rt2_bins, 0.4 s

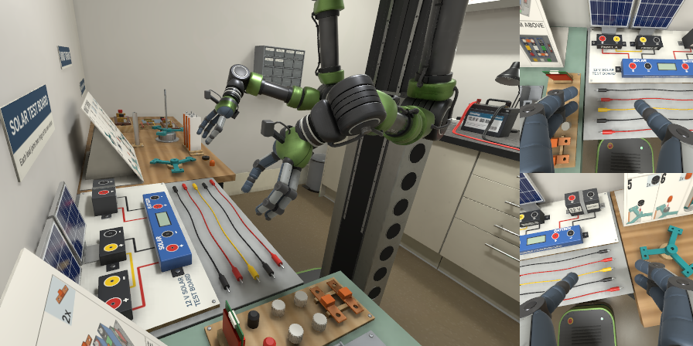R 443 -231 188, 57 0 -82, 0 -100 0, 80, tips 0 -49 145, 12 48 147, -12 48 147. L 443 229 190, 58 0 -82, 0 -100 0, 80, tips 0 49 145, 12 -48 147, -12 -48 147. Base. Camera 627 645 421, -38 -85 -37, -92 38 8

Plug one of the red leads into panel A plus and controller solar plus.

0 128 128 128 128 128 128 92 128 128 128 128 128 128 128 128 128 128 128 128 128 128 128 94 128 128 128 128 128 128 128 128 128 183 99 144
